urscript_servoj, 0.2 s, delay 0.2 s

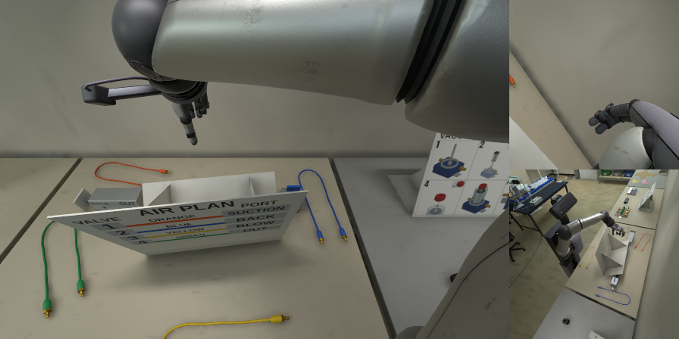R joints 159 6 60 93 -58 -60 66, 442 114 1263, 5 1 -100, 99 13 5, 62, tips 12 2 105, 20 76 105, 5 76 105, -9 34 55. Torso joints 822. Base. Head 0 49. Camera 129 0 1493, 66 0 -75, 0 -100 0
servoj([2.7675, 0.1022, 1.0432, 1.6195, -1.0082, -1.0543, 1.1482])
rq_move(60)
set_thumb([0.012, 0.002, 0.105])
set_index([0.020, 0.076, 0.105])
set_middle([0.005, 0.076, 0.105])
set_ring([-0.009, 0.034, 0.055])
set_torso([0.822])
set_base([0.000, 0.000, 0.0000])
set_head([0.0021, 0.8500])

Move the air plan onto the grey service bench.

servoj([2.7772, 0.1030, 1.0474, 1.6292, -1.0062, -1.0549, 1.1564])
rq_move(59)
set_thumb([0.013, 0.002, 0.104])
set_index([0.020, 0.077, 0.105])
set_ring([-0.009, 0.033, 0.056])
set_base([-0.055, 0.001, 0.0008])
set_head([0.0032, 0.8497])
